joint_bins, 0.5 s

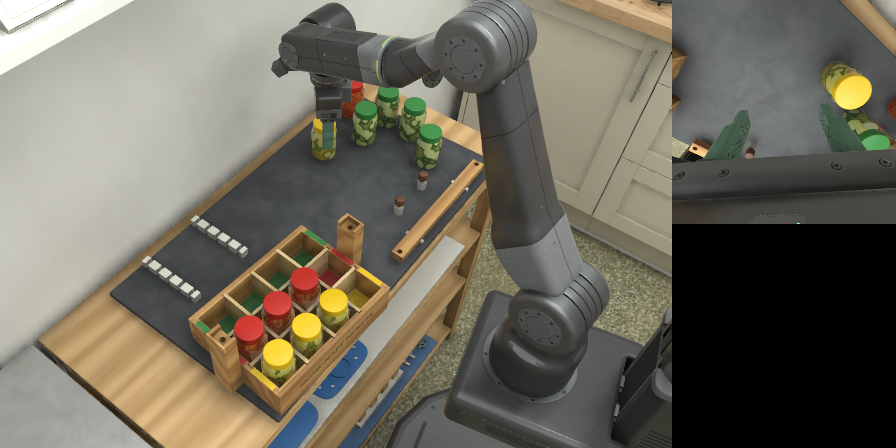R joints 17 38 71 0 71 -46, 566 -222 169, 0 1 -100, 48 -88 -1, 72. Torso joints 426. Base. Camera 158 679 1056, 25 -59 -77, -91 -42 3

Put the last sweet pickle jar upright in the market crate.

148 160 78 128 145 108 168 128 128 128 128
